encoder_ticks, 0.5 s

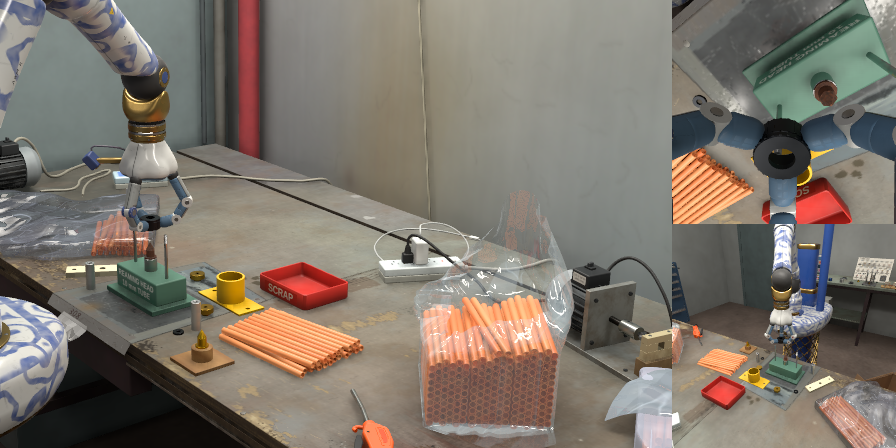R joints -12 24 13 107 -7 50 1, 465 169 141, 0 0 -100, 89 46 0, 26, tips 0 -22 131, 17 10 131, -19 10 131. Torso joints 481. Base. Camera -387 -1312 718, 61 72 -32, 77 -64 2
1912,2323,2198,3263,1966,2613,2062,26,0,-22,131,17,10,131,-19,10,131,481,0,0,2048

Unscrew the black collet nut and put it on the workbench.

2052,2309,2243,3438,1920,2465,1662,11,0,-10,125,4,0,121,-3,2,121,481,0,0,2048
